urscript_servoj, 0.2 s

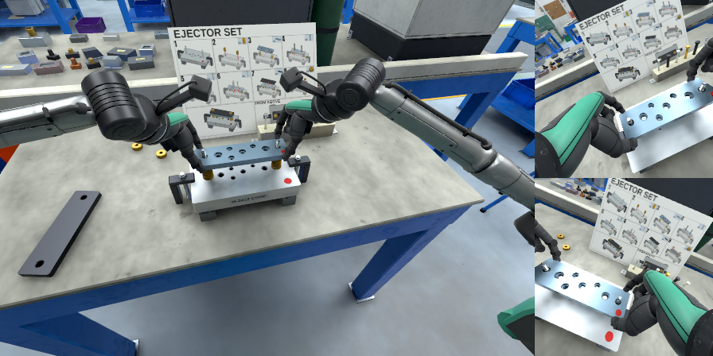R joints 52 55 -41 112 57 -70 51, 545 -175 129, -3 32 -95, 100 -1 -4, 33, tips 15 15 125, 15 81 125, 6 45 62, -10 43 56, -22 42 51. L joints 97 38 -94 106 57 -60 83, 546 7 129, -3 -30 -95, -100 2 3, 33, tips 17 -15 125, 17 -81 126, 6 -45 62, -10 -43 56, -22 -42 51. Torso joints 228. Base. Head -15 39. Camera 146 -22 478, 65 -20 -73, -26 -97 4
servoj([0.9141, 0.9597, -0.7166, 1.9602, 0.9888, -1.2170, 0.8938]) # right
rq_move(167) # right
set_thumb([0.015, 0.015, 0.125]) # right
set_index([0.015, 0.081, 0.125]) # right
set_middle([0.006, 0.045, 0.062]) # right
set_ring([-0.010, 0.043, 0.056]) # right
set_little([-0.022, 0.042, 0.051]) # right
servoj([1.6921, 0.6588, -1.6337, 1.8568, 0.9923, -1.0498, 1.4515]) # left
rq_move(168) # left
set_thumb([0.017, -0.015, 0.125]) # left
set_index([0.017, -0.081, 0.126]) # left
set_middle([0.006, -0.045, 0.062]) # left
set_ring([-0.010, -0.043, 0.056]) # left
set_little([-0.022, -0.042, 0.051]) # left
set_torso([0.228])
set_base([0.000, 0.000, 0.0000])
set_head([-0.2614, 0.6818])

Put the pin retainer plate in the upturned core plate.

servoj([0.9064, 0.9619, -0.7181, 1.9626, 0.9813, -1.2114, 0.8983]) # right
rq_move(207) # right
set_thumb([0.019, 0.052, 0.114]) # right
set_index([0.020, 0.043, 0.114]) # right
servoj([1.6889, 0.6635, -1.6374, 1.8625, 0.9836, -1.0434, 1.4535]) # left
rq_move(207) # left
set_thumb([0.018, -0.052, 0.114]) # left
set_index([0.020, -0.043, 0.114]) # left
set_ring([-0.011, -0.042, 0.056]) # left
set_head([-0.2609, 0.6798])
